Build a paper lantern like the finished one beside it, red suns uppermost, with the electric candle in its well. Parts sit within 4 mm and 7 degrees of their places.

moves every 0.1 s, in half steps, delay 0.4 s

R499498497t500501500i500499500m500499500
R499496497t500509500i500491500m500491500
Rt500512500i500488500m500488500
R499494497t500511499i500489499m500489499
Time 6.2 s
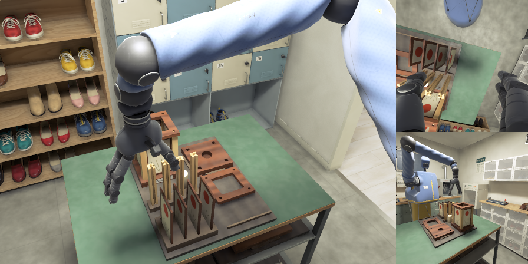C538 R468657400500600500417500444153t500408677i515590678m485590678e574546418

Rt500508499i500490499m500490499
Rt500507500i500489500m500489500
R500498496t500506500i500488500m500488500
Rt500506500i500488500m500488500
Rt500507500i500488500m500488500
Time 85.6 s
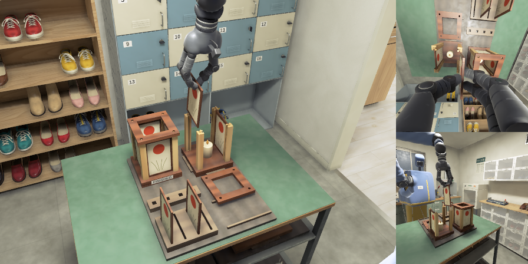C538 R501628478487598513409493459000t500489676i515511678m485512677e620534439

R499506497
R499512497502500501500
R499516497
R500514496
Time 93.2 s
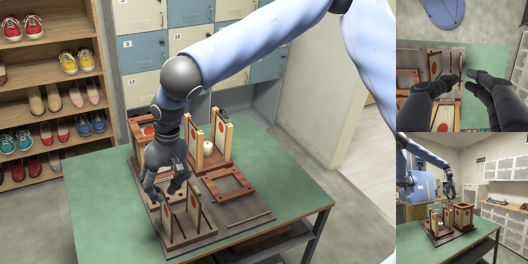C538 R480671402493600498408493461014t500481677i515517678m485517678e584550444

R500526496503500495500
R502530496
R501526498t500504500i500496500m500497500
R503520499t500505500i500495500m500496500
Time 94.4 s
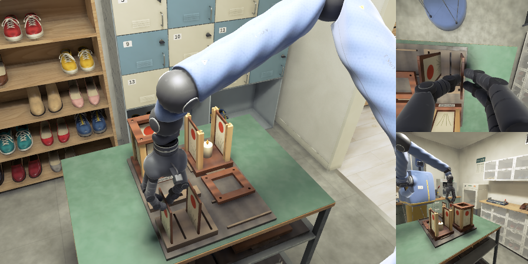C538 R480679402495600498408495461002t500488677i515512679m485512678e579554446

Rt500511495i500491496m500492497
R499494497e497498496
R499478497e503488495
R502458496500498500500e509480491
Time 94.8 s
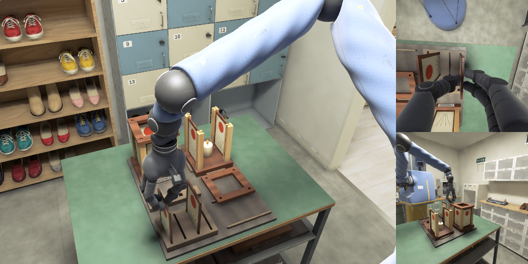C538 R480679402495600498408495461000t500489676i515511678m485512678e579554445

R502438496e517472488
R501422498500494500500e521464483
R502404501499484502500e530454479
R504390506499472502500e539448474
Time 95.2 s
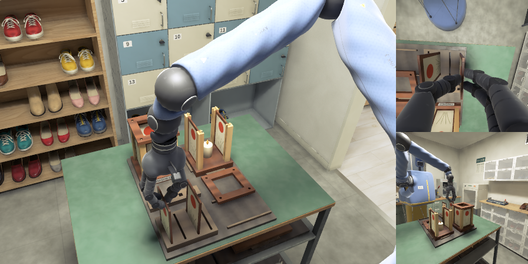C538 R479676402495600498408495461000t500489676i515511678m485512678e579553444

R512390517499462502500e546450473
R519402526501456503500e550454477
R525416541500454504500e556462484
R533430551500454504500e561472489
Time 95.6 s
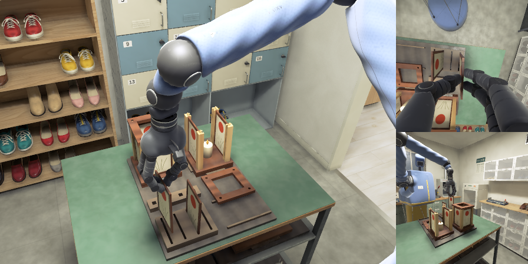C538 R480658402494600497412493453000t500489676i515511678m485512678e585544441

R542444566500452504500e562480494
R548454578500450504500e563486497
R554468587502446505500e565492502
R557480595504444506500e563498503
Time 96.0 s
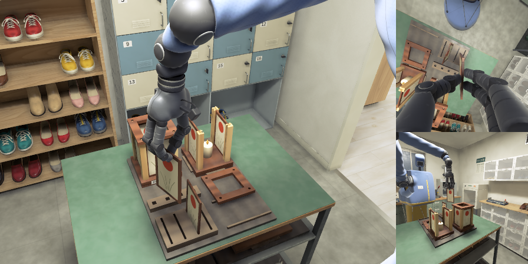C538 R484638409492600495432491427000t500489676i515511678m485512678e598533435

R562486600503442508500e560500504
R563488600503442508500e555500501
R562488602505442509500e547500498
R560488599505442509500e537504502
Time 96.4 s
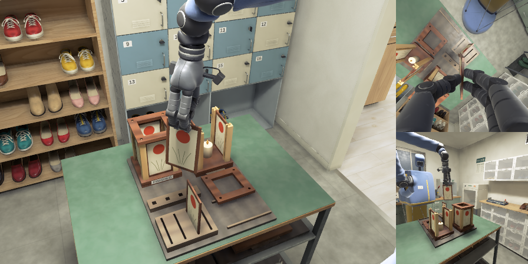C538 R494629428490599492465489407000t500489676i515511678m485512678e614529435

R560488599506446507500e530520516
R558490598506452507500
R553496589505466504500
R545498574504482502500
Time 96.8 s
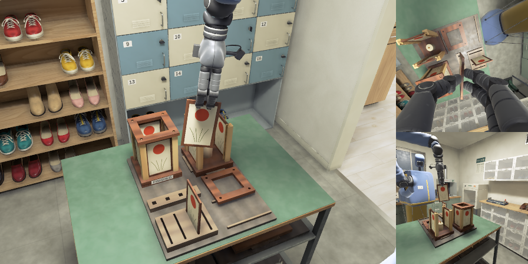C538 R508627451487599489509490401000t500489676i515511678m485512678e628529435

R527508546502492501500e499520517
R513518519e495532529
R504516506503500499500e491526524
Re488512512
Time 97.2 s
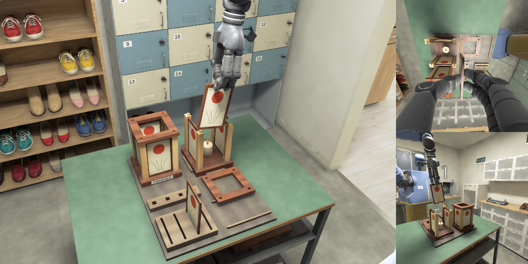C538 R520626472486598487539493408000t500489676i515511678m485512678e637532437

hold
R499496493
hold
hold
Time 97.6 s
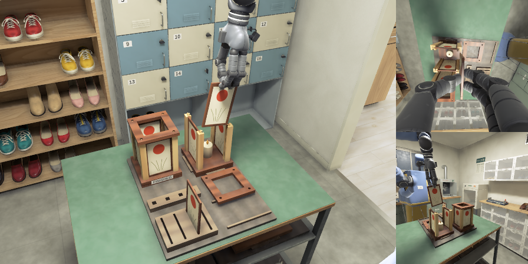C538 R523629477486598487541494409000t500489676i515511678m485512678e639536440

R498506499500502500500
R498512499500504500500
R498514499
R499512497500502500500
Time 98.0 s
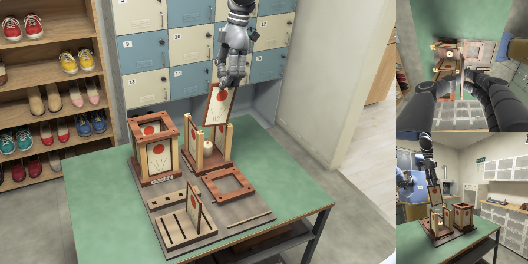C538 R523628477486598487541494409000t500489676i515511678m485512678e639536440

R505506498
R511500501
R507498503
R500498504
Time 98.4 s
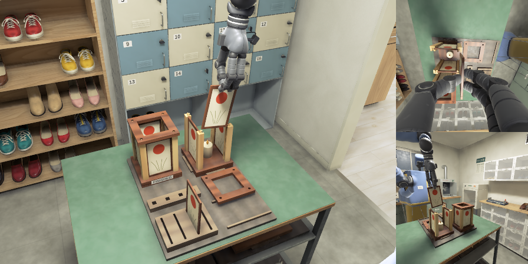C538 R523631477486598487539494408000t500489676i515511678m485512678e639538442

R495498506
R495498506
R501498503501500498500
R503500499503500495500
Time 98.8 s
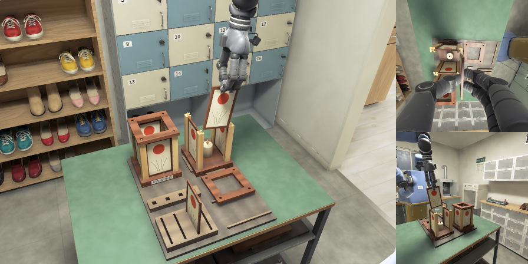C538 R524632478486598487539494408000t500489676i515511678m485512678e640539442

R491504491506500487500
R476506486508500482500
R468506483509500480500
R470506484508500482500
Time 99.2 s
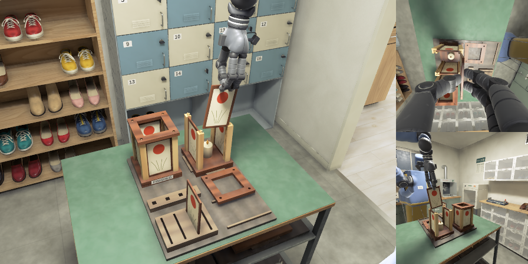C538 R524632480487598487539493408000t500489676i515511678m485512678e638539442

R477504487505500489500
R487502490
R495498491
R501498489
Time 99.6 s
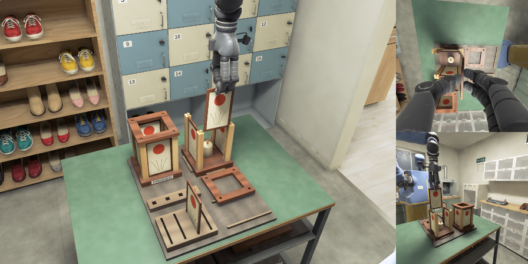C538 R519634478499600493538494408000t500489676i515511678m485512678e626534439

R501498487
R501498487e491500500
R499500493
R497504501
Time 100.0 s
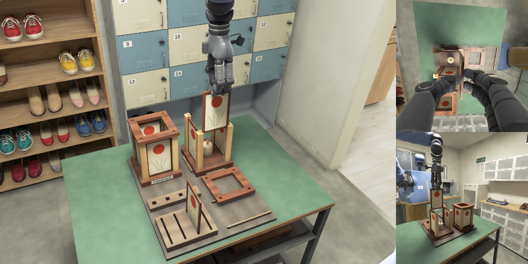C538 R517635477502600494537494407000t500489676i515511678m485512678e619532438

R498520504
R500536500
R502546496
R500546496
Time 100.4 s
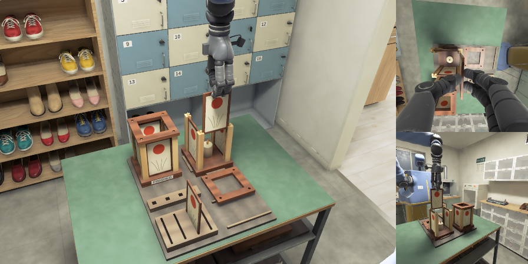C538 R517635475502600494538494408000t500489676i515511678m485512678e619532437

R498538495
R498524495
R499508497
hold
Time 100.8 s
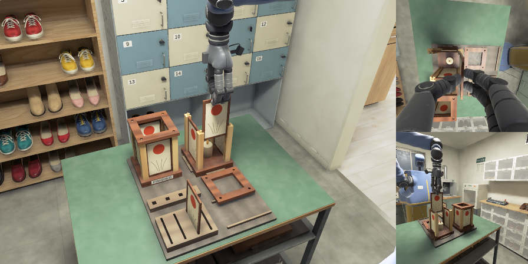C538 R517643476502600494537494407000t500489676i515511678m485512678e619535441

hold
R500498496
R500502496
R499518497e486510507
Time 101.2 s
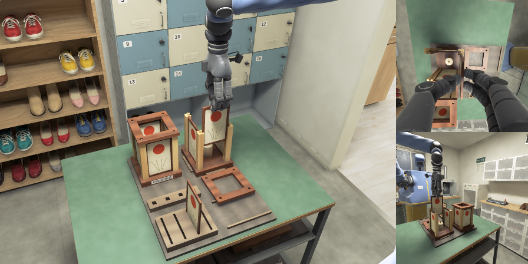C538 R517648476502600494537494407000t500489676i515511678m485512678e620539443

R499540497
R499564497
R502578496
R501574498499500502500
R499562497e499560539
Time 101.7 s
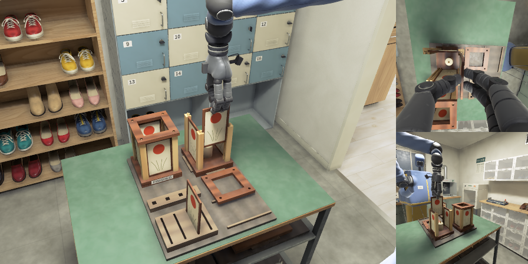C538 R517651476502600494537494407000t500489676i515511678m485512678e619539444

R500544496e499554535
R502528496e494536522
R500512496
hold
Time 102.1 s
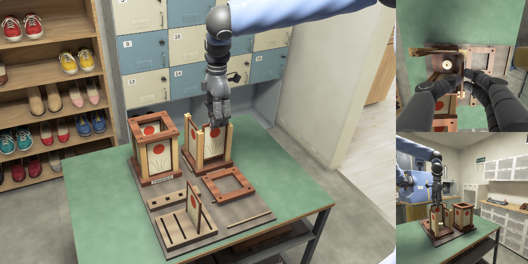C538 R517667476502600494537493407000t500489676i515511678m485512678e619547449

Rt500509496i500492497m500492497
R499498497
Rt500507497i500494498m500494498
Rt500503499i500498499m500498499
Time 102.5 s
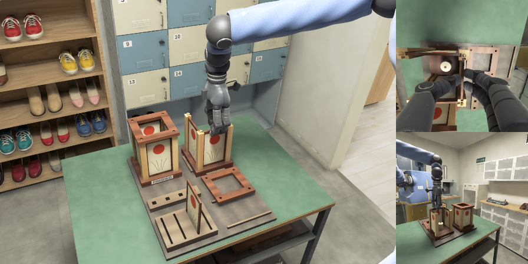C538 R517673476501600494537494407000t500489676i515511678m485512678e620555454

R499498497502498501500t500499500i500501500m500501500
Rt500498500i500502500m500502500
Rt500497500i500503500m500503500
Rt500496500i500504500m500504500
Rt500495500i500504500m500504500
Rm500502500
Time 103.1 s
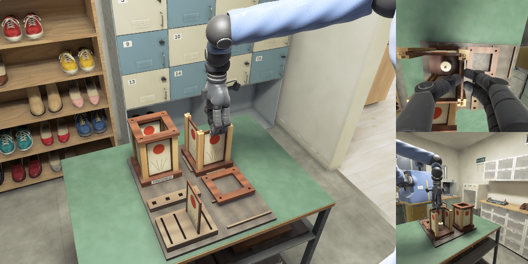C538 R517673476501600494538494408002t500488676i515512678m485513678e620554454

R500494496i500502500
R500476496
R498458490500498500500
R491450467500488500500
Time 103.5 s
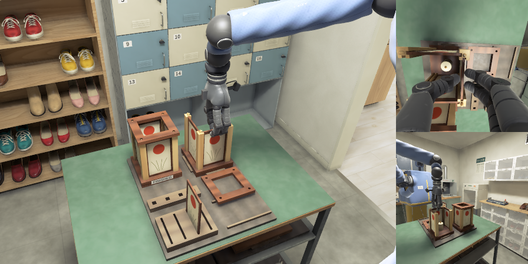C538 R517673476501600494538494408010t500483677i515516678m485516678e620554454

R485456442500474500500
R478474424502454501500e476470480
R476492414502438501500e472472480
R475500411501432503500e468478483
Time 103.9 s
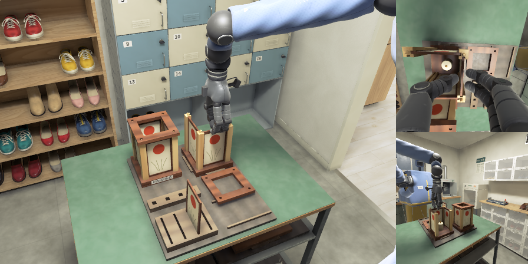C538 R517668476501600494539495408014t500481677i515517678m485517678e621552453

R476504414501430503500e467482485
R476506414501430503500e465482486
R477506412502430501500e461482484
R477506412500430500500e458482482
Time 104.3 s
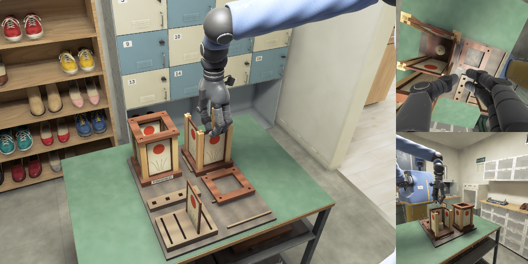C538 R513663461502600496566496425014t500481677i515518678m485517678e618545448

R476506414500432500500e457482480
R476504414500432500500e455482479
R475504411500432500500e453484478
R475508411500442500500e449488481
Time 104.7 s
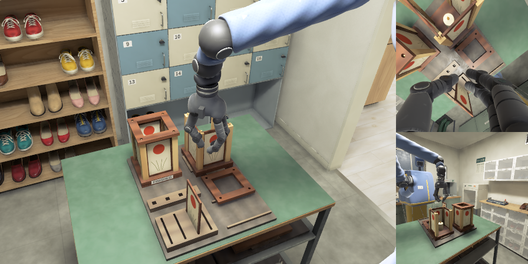C538 R508664443502600499595498468014t500481677i515518678m485517678e612540443

R476512414500456500500e450494485
R484520440500476500500e458504496
R491524467e471514506
R497516488497498501500
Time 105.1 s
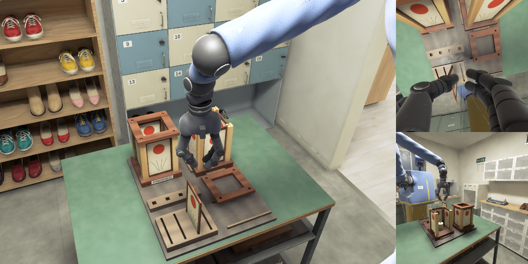C538 R504666424503600501598497520014t500481677i515518678m485517678e603534438

hold
hold
hold
R502512496501502498500
